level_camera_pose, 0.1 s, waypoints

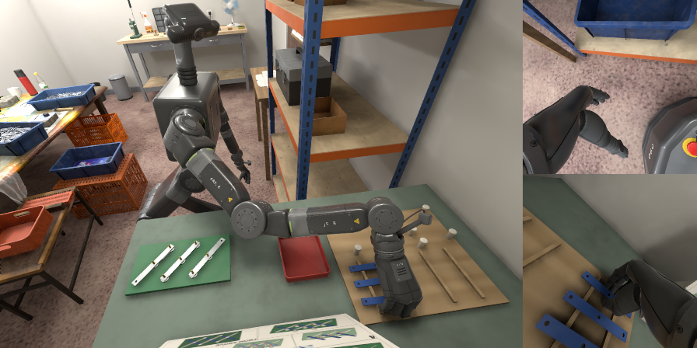R 277 609 236, 0 100 0, 23 0 -97, 13, tips 16 31 124, 21 60 125, 4 58 126, -12 55 122, -28 57 109. L -199 1125 1239, -26 84 -48, -56 -54 -63, 96, tips 15 12 123, 21 -106 124, 4 -106 125, -13 -107 122, -28 -104 102. Base. Camera 1472, -4 65 76, 100 6 0
R569652309500600500523500403013t500500500i500500500m500500500r500500500l500500500 L450781560474584452444446437096t500500500i500500500m500500500r500500500l500500500 B500500500

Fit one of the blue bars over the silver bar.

R569652309500600500524500403000t500508498i500497499m500497499l500498500 L450781560475584452444447437096 B501500501
